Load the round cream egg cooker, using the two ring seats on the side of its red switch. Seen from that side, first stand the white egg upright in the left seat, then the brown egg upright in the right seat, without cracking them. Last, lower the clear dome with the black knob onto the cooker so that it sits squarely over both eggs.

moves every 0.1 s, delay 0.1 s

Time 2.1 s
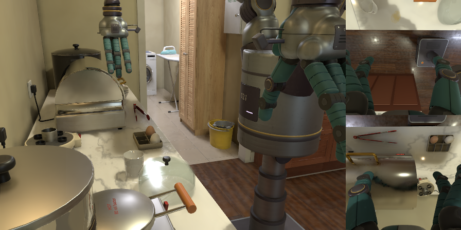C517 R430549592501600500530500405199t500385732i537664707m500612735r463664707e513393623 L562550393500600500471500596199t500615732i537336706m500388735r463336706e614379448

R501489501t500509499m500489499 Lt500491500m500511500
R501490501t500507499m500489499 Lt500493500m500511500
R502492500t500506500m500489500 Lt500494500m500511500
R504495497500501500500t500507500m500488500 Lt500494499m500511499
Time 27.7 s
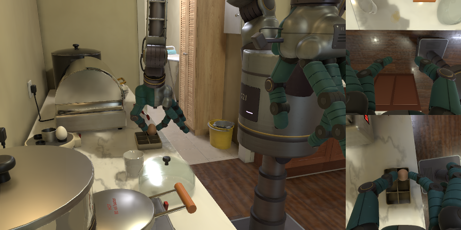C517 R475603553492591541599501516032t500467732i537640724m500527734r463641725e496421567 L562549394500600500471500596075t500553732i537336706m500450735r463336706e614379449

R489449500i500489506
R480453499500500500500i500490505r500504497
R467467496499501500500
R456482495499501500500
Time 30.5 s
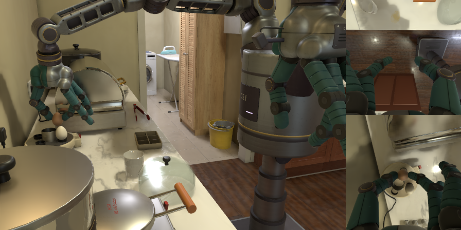C517 R379589536490596527599506514032t500467732i537625732m500527734r463635729e480471567 L562549394500600500471500596075t500553732i537336706m500450735r463336706e614378449

hold
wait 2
R503497502m500486496
hold
hold
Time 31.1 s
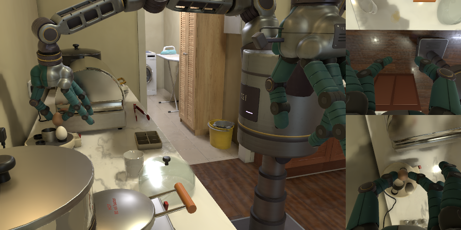C517 R379589536490596527599506514032t500467732i537625732m500527734r463635729e480470568 L562549394500600500471500596075t500553732i537336706m500450735r463336706e614378449

hold
hold
R501501502
R500504502
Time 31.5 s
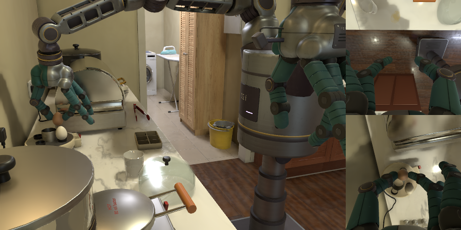C517 R379589536490596527599506514032t500467732i537625732m500527734r463635729e480470567 L562549394500600500471500596075t500553732i537336706m500450735r463336706e614378449

R500508502
R500511502
R501513502
R500512502
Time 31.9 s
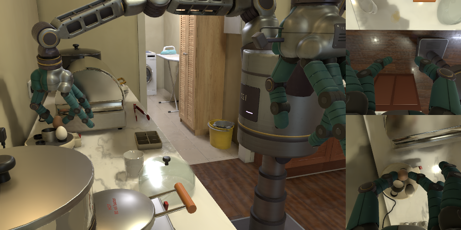C517 R379594536491596527599505514032t500467732i537625732m500527734r463635729e480476566 L562549394500600500471500596075t500553732i537336706m500450735r463336706e614378449

R501509502
R502505502
hold
hold
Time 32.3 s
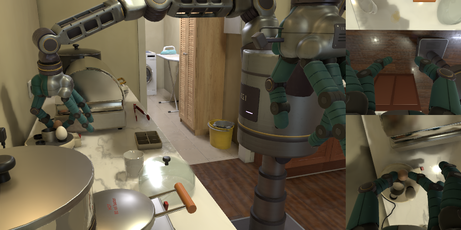C517 R378597536491596527599506514032t500467732i537625732m500527734r463635729e480479566 L562549394500600500471500596075t500553732i537336706m500450735r463336706e614378449

R502498501
hold
hold
R502499502
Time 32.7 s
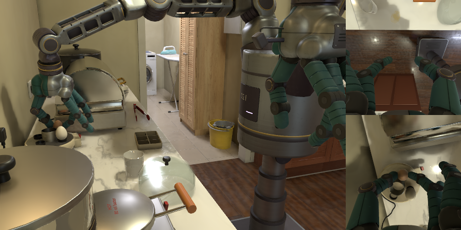C517 R378597536490596527599506514032t500467732i537625732m500527734r463635729e480479566 L562549394500600500471500596075t500553732i537336706m500450735r463336706e614378449

R502500502t500508498m500489497r500506496
R502501502t500503499m500496499r500502499
Rt500499500m500501500r500501500
Rt500498500m500501500
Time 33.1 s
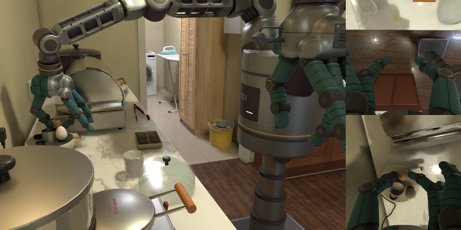C517 R378597536490596527599506514033t500466732i537625732m500528735r463635729e480479566 L562549394500600500471500596075t500553732i537336706m500450735r463336706e614378449

Rt500498500m500502500
Rt500497500m500502500r500499501
Rt500496500i500507497m500506500r500504498
R503499502t500496500r500505497
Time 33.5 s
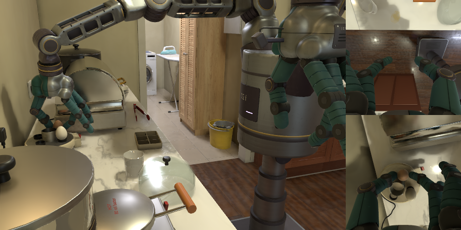C517 R378598536490596527599506514040t500463732i537627731m500532735r463636728e480479566 L562549394500600500471500596075t500553732i537336706m500450735r463336706e614378449

R503497502t500498500i500511494r500509494 L501498502t500497500m500503500
R502493502t500501500i500520488m500501500r500510493 L500498503t500492500m500508500
R501487501t500501500i500524485r500518487 L498498504500499500500t500488500m500512500
R502476501i500521485r500514490 L492498509499497501500t500488500m500512500
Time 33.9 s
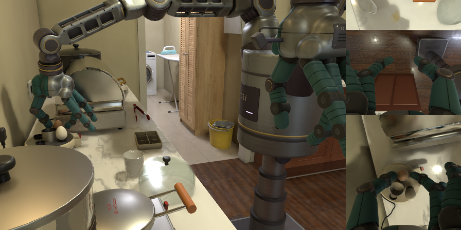C517 R378596536490596527599506514045t500462732i537649719m500535735r463645722e480477566 L561549394500600500470500595061t500547732i537336706m500457735r463336706e614378449

R503465502i500513490r500509493 L486498515499494502500t500497499i500501501m500505499r500501501
R506457503i500508493r500507494 L478498522499492503500t500488497i500505505m500518495r500505505
R511454504499501499500r500509492 L471498527498490504500t500497500i500499500m500502500r500499500
R519454506498501498500i500503498r500509492e501461523 L467498532498488505500t500491498i500503503m500511497r500503503
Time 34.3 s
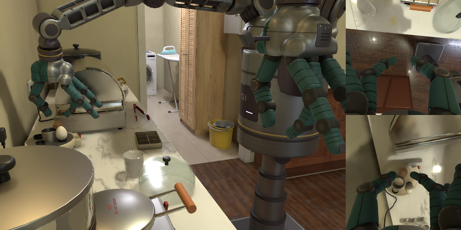C517 R380580536489596527599507514045t500462732i537662708m500535735r463658712e480460571 L551549402496600498459501591037t500536730i537338708m500471732r463338708e612377451

R527455507497501498500r500506495e502456532 L465498533498488505500t500502502i500498498m500493503r500498498
R537457510497501497500e503459542 L465498534497488505500m500494502
R544458510497500497500r500501499e506460544 L466499533497488505500
R547464512496501496500e510462540 L466503532497489506500
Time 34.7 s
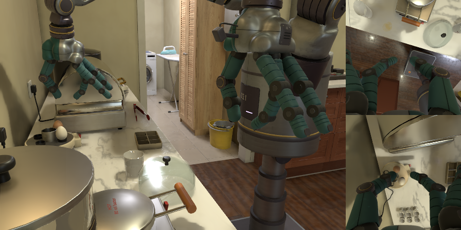C517 R395562539489597523599508515045t500462732i537664707m500535735r463664707e483436590 L535549415491599492442501581044t500537732i537336707m500466734r463336707e607376454

R550471513495501495500 L466509532498489505500
R548481516496501495500r500503497 L467514531498489505500
R542489517497501495500 L469516528497490504500
R538494518497501494500 L472518526496491504500
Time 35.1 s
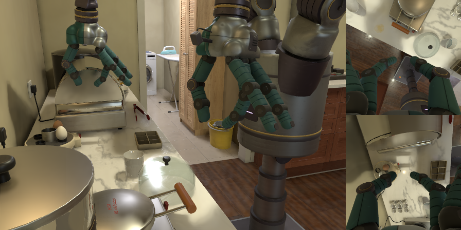C517 R415553545490598517599508514045t500462732i537664707m500535735r463661710e491417606 L520555428488598487428501570044t500538732i537336707m500465734r463336707e592377458

R535497518497501494500 L474517524496491504500
R533498520497501495500 L476516523497492504500e453508525
R532498520497501496500 L477515522497492503500e452509531
R530498520497501496500 L479515520497493503500e449510542
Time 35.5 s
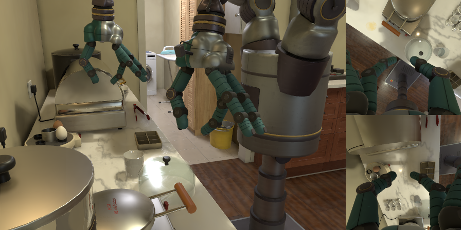C517 R429553553493599512599505513045t500462732i537664707m500535735r463661710e498408617 L508564437487597481419500559045t500538732i537336707m500465734r463336707e572380468

R526499520 L481513518497494503500e451511550
R522499520498500497500 L483512515497494502500e456512551
R522499519498500497500 L484512513497495502500e460515549
R526499524497500497500 L485515514497495502500e460519548
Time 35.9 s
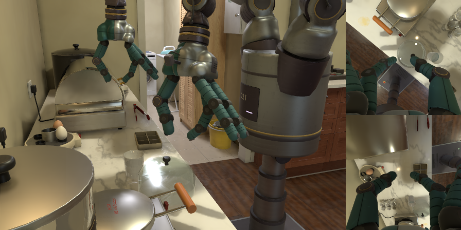C517 R439553562495599509599504513045t500462732i537664707m500535735r463661710e504403625 L500570444486596477414500551045t500538732i537336707m500465734r463336707e554385487

R533499532496500497500 L484520514496495502500
R537498540496500497500 L486523513497495501500
R536498542496501497500 L492522509498497501500
R531498536496501497500 L498517503
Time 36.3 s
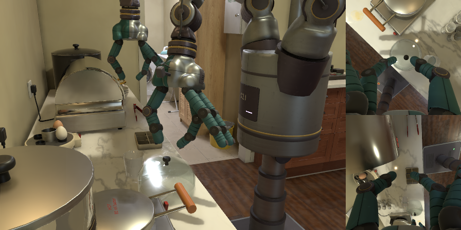C517 R453553577497600503599503513045t500462732i537664707m500535735r463661710e516394638 L494580449487595473410500544045t500538732i537336706m500465734r463336706e539394502

R524499528497500497500 L501509500
R516499519499500497500 L502503499
R509499510
R504499504 L502500499
